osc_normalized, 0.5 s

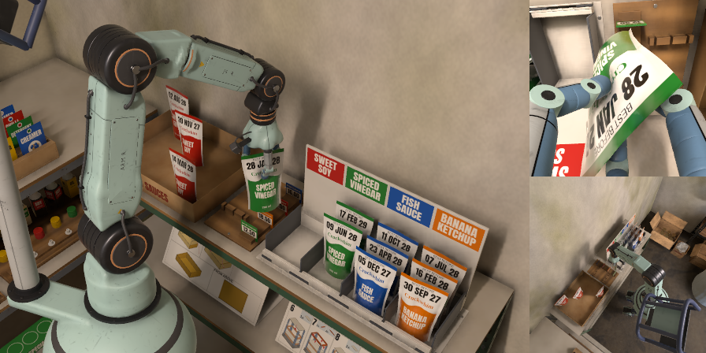R 323 -199 239, -1 1 -100, 81 59 -1, 10, tips 0 -16 147, 9 6 147, -11 6 146. Base. Camera -719 -572 1146, 72 26 -64, 33 -94 -1

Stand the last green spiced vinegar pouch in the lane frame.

[-0.139, -0.285, 0.015, -0.020, 0.008, -0.564, 0.99, 0.000, 0.000, 0.000, 0.000, 0.000, 0.000, 0.000, 0.000, 0.000, 0.000, 0.000, 0.000]
